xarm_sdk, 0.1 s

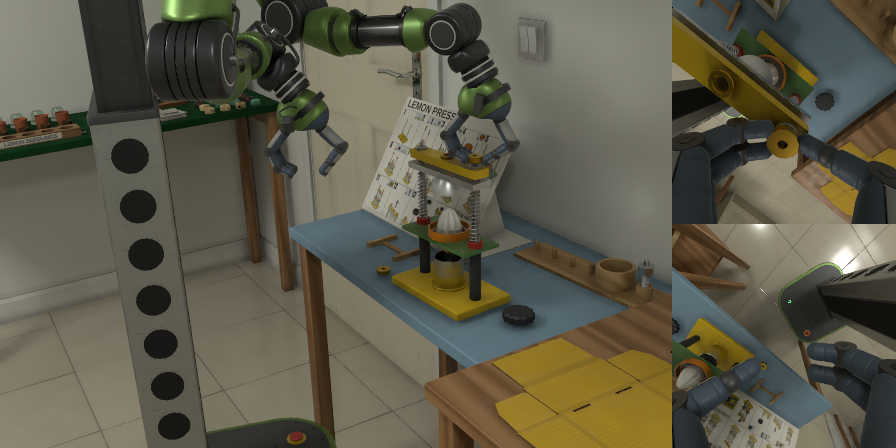R 181 -161 280, 0 0 -100, -91 43 0, 42, tips 0 -30 130, 12 29 131, -12 29 131. L 467 -235 287, -12 10 -99, 77 -62 -15, 20, tips 0 20 129, 12 -17 130, -12 -17 130. Base. Camera -56 -1525 732, 19 91 -37, 97 -23 -7
right.set_servo_cartesian([181.2, -161.2, 280.3, -180.0, 0.0, -115.2])
right.set_gripper_position(282)
right.move_thumb(0.0, -29.9, 129.8)
right.move_index(11.5, 28.9, 131.0)
right.move_middle(-11.5, 29.0, 130.9)
left.set_servo_cartesian([466.8, -235.2, 286.5, -171.3, -0.1, 51.0])
left.set_gripper_position(136)
left.move_thumb(0.0, 20.1, 129.2)
left.move_index(11.5, -17.3, 130.0)
left.move_middle(-11.5, -16.9, 130.3)
base.move(0.0, 0.0, 0.0)

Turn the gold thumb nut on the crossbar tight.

right.set_servo_cartesian([181.2, -161.0, 280.3, -179.9, -0.1, -115.2])
right.move_thumb(0.0, -30.0, 129.7)
right.move_index(11.5, 29.0, 130.9)
right.move_middle(-11.5, 29.1, 130.8)
left.set_servo_cartesian([466.6, -234.5, 286.7, -171.2, -0.1, 55.0])
left.set_gripper_position(140)
left.move_thumb(0.0, 21.1, 129.2)
left.move_index(11.5, -19.3, 130.0)
left.move_middle(-11.5, -17.9, 130.3)
base.move(0.1, 0.0, 0.0)
